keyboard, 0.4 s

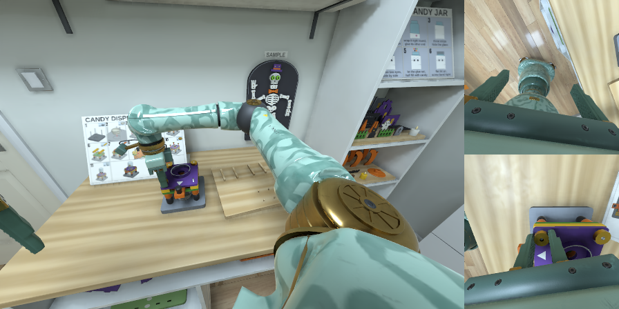R -232 351 399, 0 100 1, -40 -1 92, 25. L -280 194 54, 0 100 0, 51 0 86, 110. Base. Head -60 32. Camera 479, 0 53 85, 100 0 0

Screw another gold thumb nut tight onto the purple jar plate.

R> r1 e44 x9
